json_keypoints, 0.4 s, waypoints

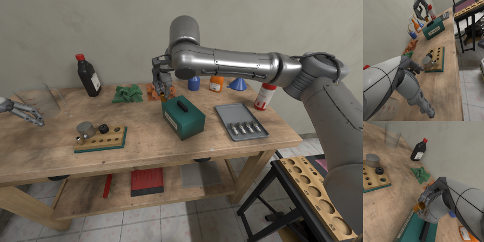R 632 -9 347, -1 -1 -100, 88 48 -1, 17, tips 16 32 134, 26 67 135, 6 65 135, -12 47 60. L 539 474 302, 0 0 -100, -58 82 0, 104, tips 9 10 133, 25 -112 135, 6 -113 135, -11 -113 131. Base. Head -8 42. Camera 138 -10 646, 73 -10 -67, -14 -99 0
{"right": {"points": [632.6, -8.3, 467.1, 615.7, -18.2, 347.3, 648.2, -0.3, 346.9], "thumb": [15.6, 32.5, 133.7], "index": [26.3, 66.7, 135.5], "middle": [6.3, 64.9, 134.7], "ring": [-11.6, 47.1, 60.3]}, "left": {"points": [538.6, 474.7, 422.4, 503.5, 525.0, 302.1, 574.7, 423.9, 302.6], "thumb": [8.8, 10.0, 133.1], "index": [24.9, -112.4, 134.9], "middle": [6.5, -112.6, 135.3], "ring": [-11.4, -113.2, 131.3]}, "base": [0.0, 0.0, 0.000], "head": [-0.138, 0.734]}

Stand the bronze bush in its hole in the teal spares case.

{"right": {"points": [627.2, 149.9, 465.1, 617.2, 146.0, 345.0, 638.3, 153.9, 345.1], "thumb": [15.6, 50.5, 128.7], "index": [24.0, 54.7, 131.5], "middle": [6.0, 58.4, 131.4]}, "left": {"points": [538.5, 474.8, 422.4, 503.4, 525.0, 302.1, 574.7, 423.9, 302.7], "thumb": [8.8, 9.9, 133.1]}, "base": [-0.1, -0.1, 0.000]}
